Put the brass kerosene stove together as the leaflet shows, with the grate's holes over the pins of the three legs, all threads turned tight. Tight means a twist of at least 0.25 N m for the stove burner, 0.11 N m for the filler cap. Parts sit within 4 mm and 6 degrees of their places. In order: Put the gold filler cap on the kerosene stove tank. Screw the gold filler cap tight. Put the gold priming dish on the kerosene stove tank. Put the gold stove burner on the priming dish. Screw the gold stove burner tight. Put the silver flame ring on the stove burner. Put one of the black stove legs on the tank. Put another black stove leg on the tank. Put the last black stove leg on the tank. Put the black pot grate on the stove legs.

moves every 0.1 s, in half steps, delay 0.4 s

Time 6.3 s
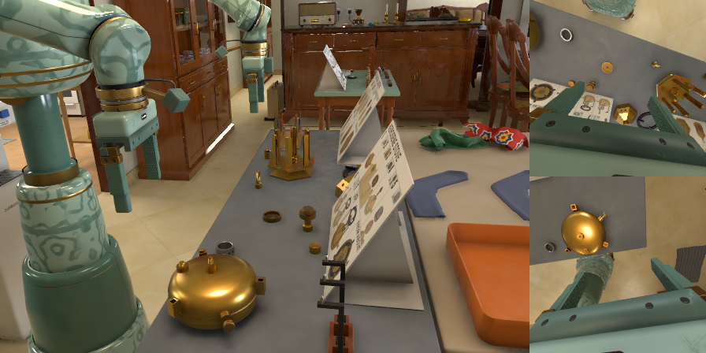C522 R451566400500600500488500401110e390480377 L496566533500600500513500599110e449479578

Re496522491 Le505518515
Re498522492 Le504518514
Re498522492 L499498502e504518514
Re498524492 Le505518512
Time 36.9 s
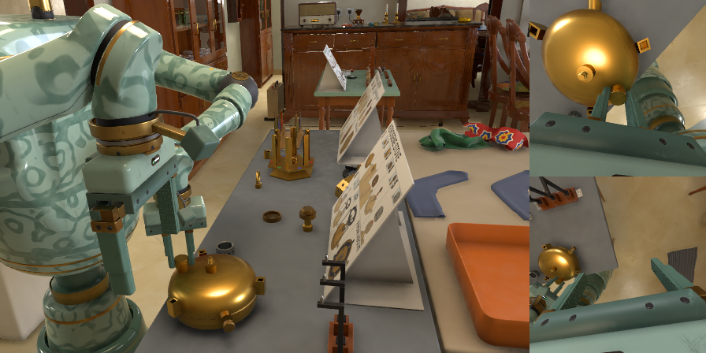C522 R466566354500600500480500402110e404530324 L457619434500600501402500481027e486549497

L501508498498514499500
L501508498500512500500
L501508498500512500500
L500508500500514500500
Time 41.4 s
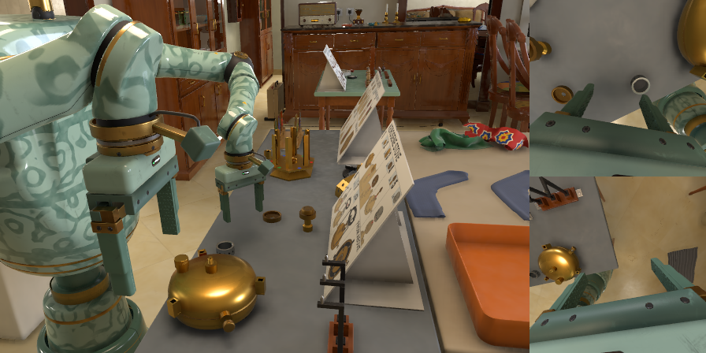C522 R466566354500600500480500402110e404530324 L486622489500600500420500441080e481544557

L531518562500466500500
L520510537501478498500
L509502517
hold
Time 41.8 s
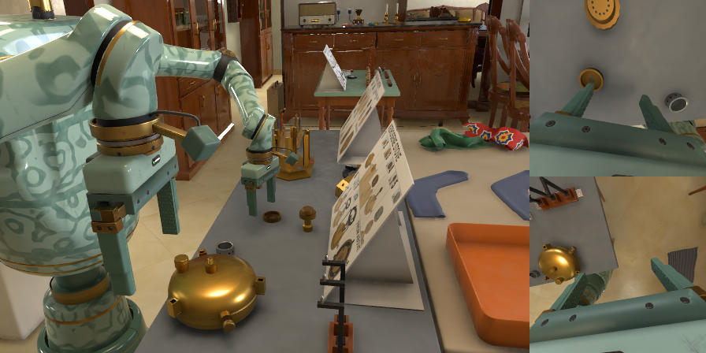C522 R466566354500600500480500402110e404530324 L497628510500600500452500413080e471544571

hold
hold
L498520503
L498542508
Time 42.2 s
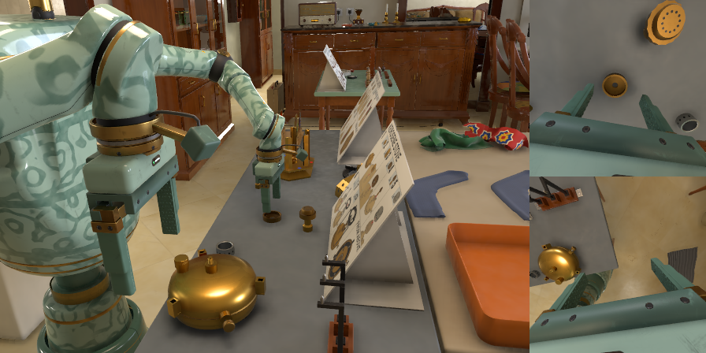C522 R466566354500600500480500402110e404530324 L502631520500600500468500405080e468544575

L498544508499500502500
L499534502
L498524499
L498516499
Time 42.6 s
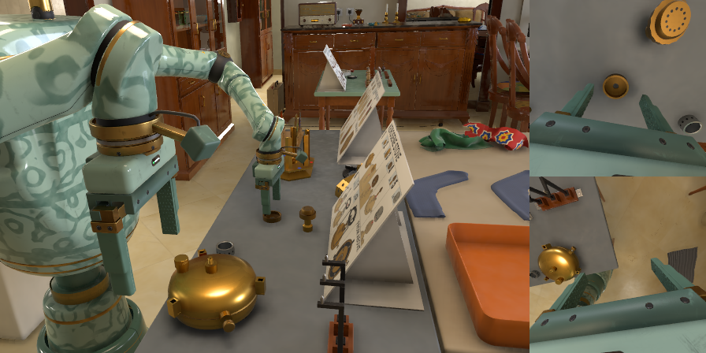C522 R466566354500600500480500402110e404530324 L502634520500600500468500405080e468545575

L500508500
L500504500
hold
hold
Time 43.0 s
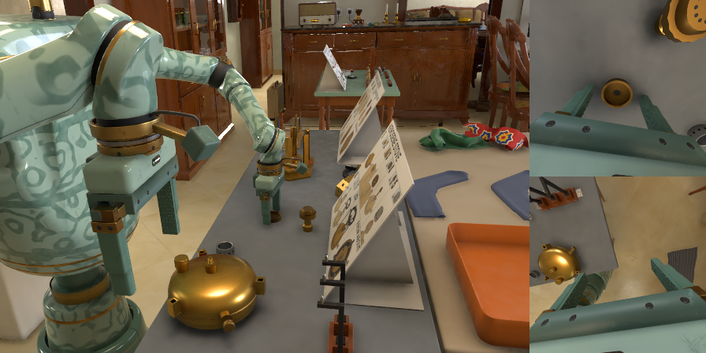C522 R466566354500600500480500402110e404530324 L502641521499600500468500405080e468549573

L499500502500500500460
L499500502500500500460
L499500502500500500460
L498498499500500500460
L498498499500500500490
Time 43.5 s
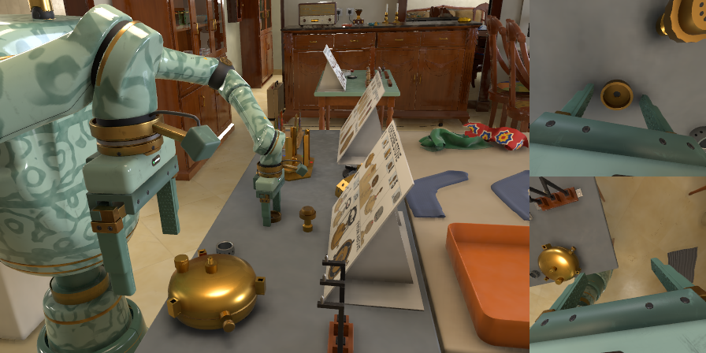C522 R466566354500600500480500402110e404530324 L502641521500600500468500405080e468549573

L500498500500500500490
L500500500500500500490
hold
hold
hold
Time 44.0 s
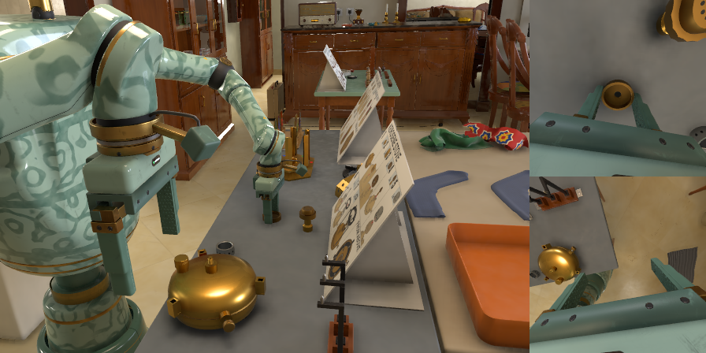C522 R466566354500600500480500402110e404530324 L502642521500600500468500405050e468549573

hold
L500474500
L498450496
L487440471
L473444443
L467452418
L460462405
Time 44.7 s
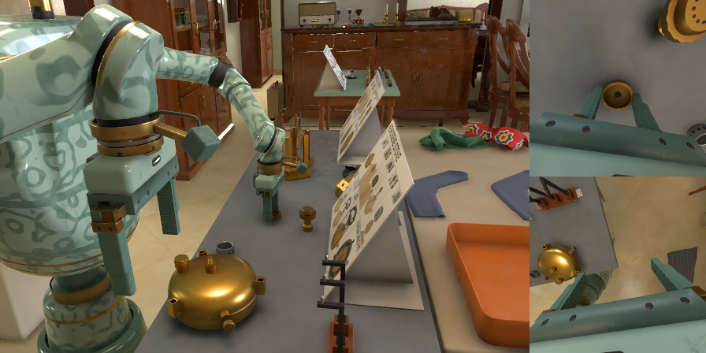C522 R466566354500600500480500402110e404530324 L502638521500600500468500405050e468549573

L456466400e550494439
L457466399500500500500
L457466399
L457466399
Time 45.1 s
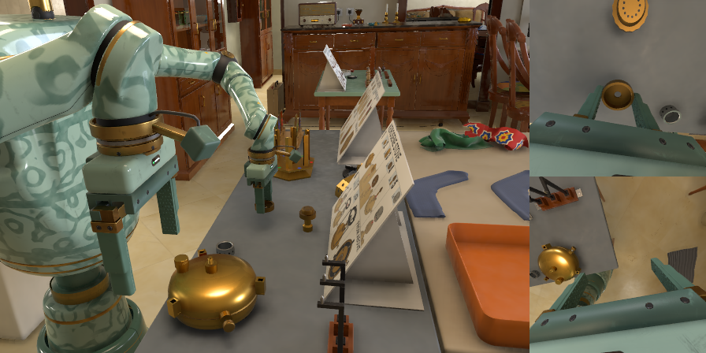C522 R466566354500600500480500402110e404530324 L496627507500600500468500405050e471545571

L456466400
L457466399
L455466398
L455466398
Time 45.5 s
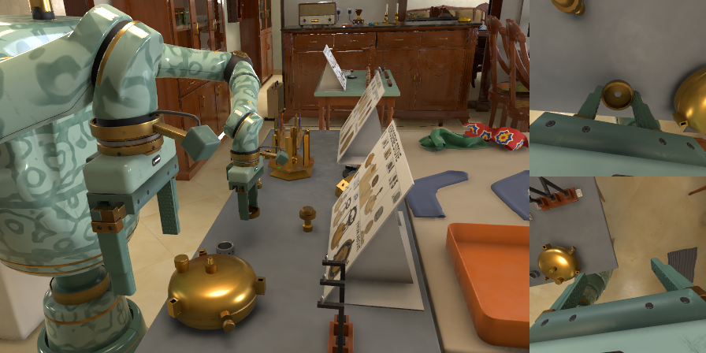C522 R466566354500600500480500402110e404530324 L487620485500600500468500405050e482544556

L456470400
L456476400
L458484401
L461492408
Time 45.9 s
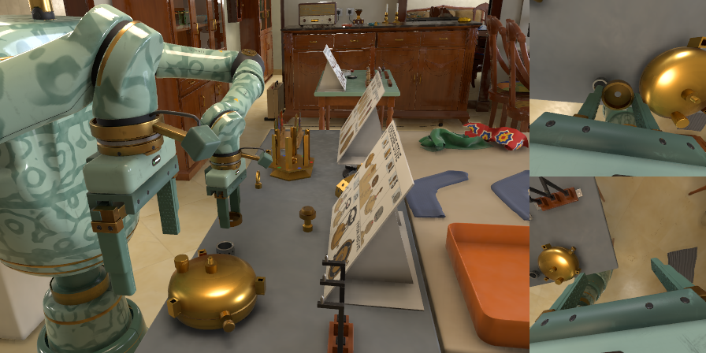C522 R466566354500600500480500402110e404530324 L478613463500600501468501405050e490541535

L470498429
L478500450
L489500475
hold
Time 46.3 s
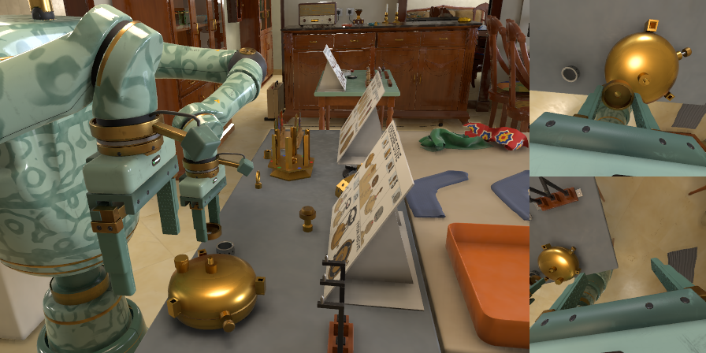C522 R466566354500600500480500402110e404530324 L469608442500600501468501405050e491538511

L499500502
L499500502
L503500499
L520504493
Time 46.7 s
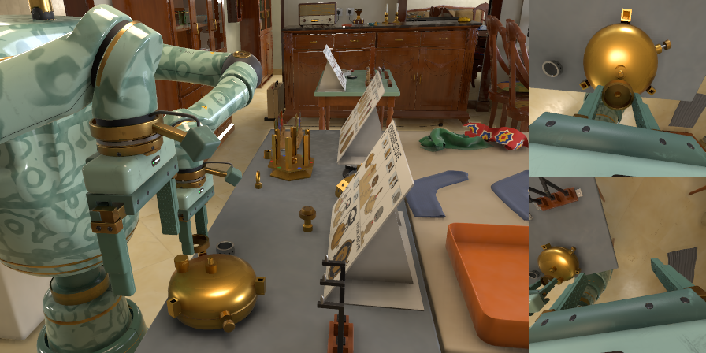C522 R466566354500600500480500402110e404530324 L465608433500600500468500405050e489538499

L536510491
L533518491
L521522496
L508514498499500497500
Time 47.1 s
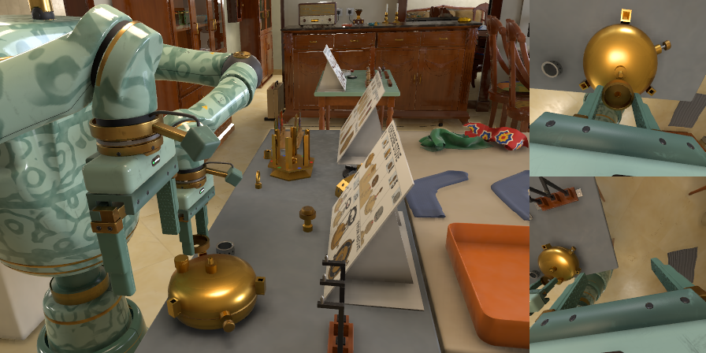C522 R466566354500600500480500402110e404530324 L466609432500600500468500405050e489538499

hold
hold
hold
L500502500
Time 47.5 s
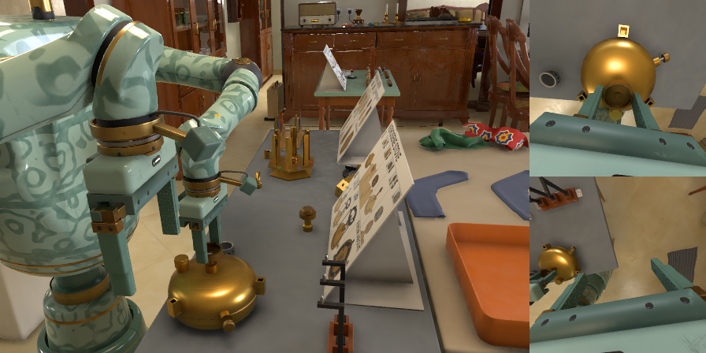C522 R466566354500600500480500402110e404530324 L472613431500600500468500405050e488542499

L500506500
L497508501
L497508501
L500508500
L500508500499500502500
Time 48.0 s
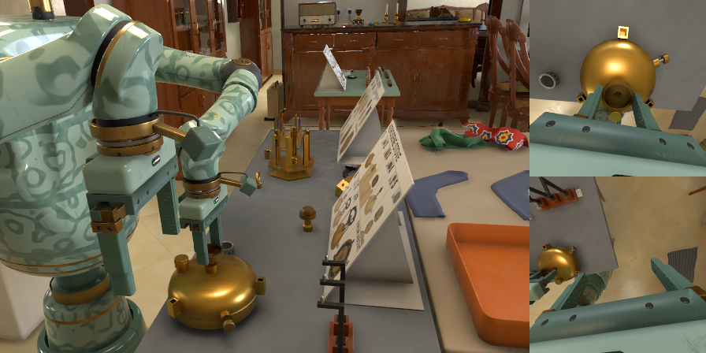C522 R466566354500600500480500402110e404530324 L472613431500600500468500405050e488542499

L499508502
L499508502
L500508500
L500508500
